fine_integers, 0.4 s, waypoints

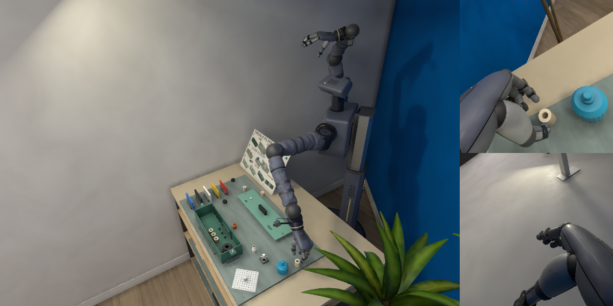R 222 8 826, 68 7 -73, 59 54 60, 96, tips 15 -12 123, 21 106 124, 4 106 125, -13 107 122, -28 104 102. L 5 794 70, 9 15 -99, 85 -53 0, 23, tips 15 -20 124, 16 -73 125, 6 -44 74, -10 -40 66, -22 -39 59. Base. Camera -243 1629 1219, 47 -70 -53, -86 -51 -10
22215,783,82565,11498,21769,5441,9600,1494,-1204,12306,2111,10564,12424,395,10632,12533,-1254,10668,12163,-2814,10436,10223,465,79362,7043,-26665,-14792,-2291,2309,1528,-2020,12381,1559,-7287,12522,638,-4373,7427,-984,-4018,6603,-2154,-3938,5930,0,0,0

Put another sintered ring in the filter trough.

22200,826,82565,11495,21768,5439,9600,1492,-1200,12307,2113,10562,12425,393,10631,12533,-1256,10666,12164,-2815,10434,10224,354,79287,4297,-26666,-14799,-2291,1867,1528,-2370,12381,1559,-6937,12522,637,-4362,7402,-999,-4030,6536,-2135,-3940,5907,0,0,0
